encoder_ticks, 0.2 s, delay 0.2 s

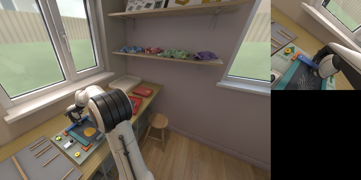R joints 4 21 97 18 34 -48, 728 28 853, 1 1 -100, 96 29 1, 19, tips 21 46 176, 33 87 178, 9 87 178, -15 60 80, -31 59 72. Torso joints 359. Base. Camera 8 95 1452, 64 -59 -49, -68 -73 0
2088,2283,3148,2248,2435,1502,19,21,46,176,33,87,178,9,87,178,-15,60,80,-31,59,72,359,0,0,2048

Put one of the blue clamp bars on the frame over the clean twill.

2082,2306,3110,2177,2485,1547,4,23,69,169,32,75,174,8,76,174,-15,61,79,-30,59,73,359,0,0,2048
